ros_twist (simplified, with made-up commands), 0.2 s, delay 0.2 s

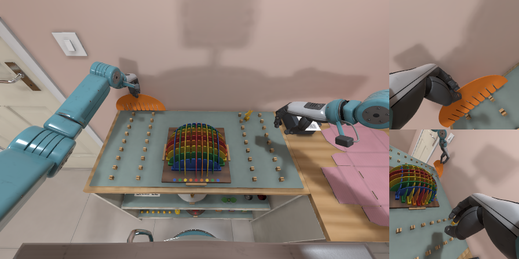R 449 -298 215, 11 9 -99, 77 63 14, 20, tips 15 30 124, 21 64 125, 4 64 125. L 694 267 155, 11 0 -99, -99 1 -11, 0, tips 15 -40 124, 21 -52 125, 4 -53 125. Base. Head 0 52. Camera 121 0 625, 62 0 -79, 0 -100 0

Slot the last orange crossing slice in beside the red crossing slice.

right_twist: {linear: {x: 0.000, y: 0.000, z: 0.000}, angular: {x: 0.00, y: 0.00, z: 0.00}}
right_gripper: {position: 0.020}
right_thumb: {thumb_x: 0.000, thumb_y: 0.000, thumb_z: 0.000}
right_index: {index_x: 0.000, index_y: 0.000, index_z: 0.000}
right_middle: {middle_x: 0.000, middle_y: 0.000, middle_z: 0.000}
left_twist: {linear: {x: 0.002, y: 0.000, z: 0.057}, angular: {x: 0.00, y: 0.18, z: 0.00}}
left_gripper: {position: 0.000}
left_thumb: {thumb_x: 0.000, thumb_y: 0.000, thumb_z: 0.000}
left_index: {index_x: 0.000, index_y: 0.000, index_z: 0.000}
left_middle: {middle_x: 0.000, middle_y: 0.000, middle_z: 0.000}
cmd_vel: {linear: {x: 0.000, y: 0.000}, angular: {z: 0.00}}
head: {pan: 0.00, tilt: 0.00}
